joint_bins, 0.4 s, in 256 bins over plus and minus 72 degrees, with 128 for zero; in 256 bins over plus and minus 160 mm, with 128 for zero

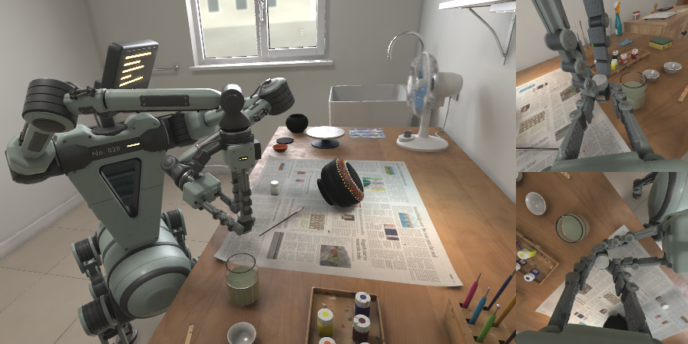R joints 124 -14 -112 56 -46 86 165, 530 184 922, 0 0 -100, -98 22 0, 38. L joints 115 37 -121 143 -148 106 125, 523 182 883, 89 31 -34, 33 -94 0, 28. Torso joints 239. Camera 1078 -85 1283, -79 45 -41, 52 85 -6

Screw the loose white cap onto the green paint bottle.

127 129 130 129 126 129 115 86 128 128 128 128 128 128 128 30 128
